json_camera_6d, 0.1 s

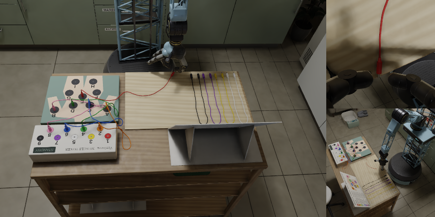R 50 -215 1567, -6 60 80, -90 -38 22, 22, tips 0 -24 158, 30 124 157, 0 21 160, -30 124 157. Base. Camera 1970, 6 -60 -80
{"arm": {"position": [0.050, -0.215, 1.567], "rotation": [-0.440, 0.702, -0.560, -0.896, -0.383, 0.225], "gripper": 0.022, "thumb": [0.000, -0.024, 0.158], "index": [0.030, 0.124, 0.157], "middle": [0.000, 0.021, 0.160], "ring": [-0.030, 0.124, 0.157]}, "base": [0.000, 0.000, 0.000]}

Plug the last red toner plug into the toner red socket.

{"arm": {"position": [0.052, -0.212, 1.573], "rotation": [-0.440, 0.702, -0.561, -0.896, -0.382, 0.226], "gripper": 0.022, "thumb": [0.000, -0.024, 0.158], "index": [0.030, 0.125, 0.157], "middle": [0.000, 0.021, 0.160], "ring": [-0.030, 0.124, 0.157]}, "base": [0.000, 0.000, 0.000]}
